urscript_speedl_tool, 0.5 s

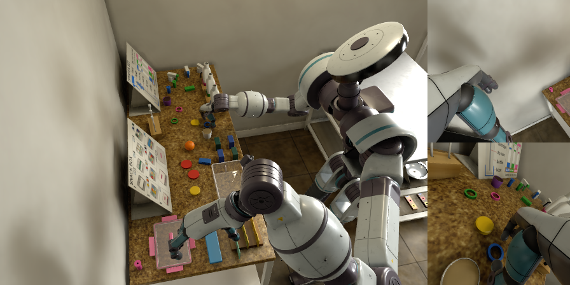R -73 1378 1447, 0 100 0, -54 0 84, 30, tips 24 23 135, 24 93 136, 9 54 93. L -39 765 386, 0 100 0, 98 0 21, 119, tips 21 14 152, 30 -130 154, 6 -130 154. Base. Camera 1398, -2 73 68, 100 3 0

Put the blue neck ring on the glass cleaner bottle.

speedl(in_tool([0.000, 0.000, 0.026, 0.00, 0.00, 0.00]), a=5) # right
rq_move(190) # right
set_thumb([0.000, 0.000, 0.000]) # right
set_index([0.000, 0.000, 0.000]) # right
set_middle([0.000, 0.000, 0.000]) # right
speedl(in_tool([0.000, 0.000, 0.000, 0.00, 0.00, 0.00]), a=5) # left
rq_move(0) # left
set_thumb([0.000, 0.000, 0.000]) # left
set_index([0.000, 0.000, 0.000]) # left
set_middle([0.000, 0.000, 0.000]) # left
set_base([0.000, 0.000, 0.000])
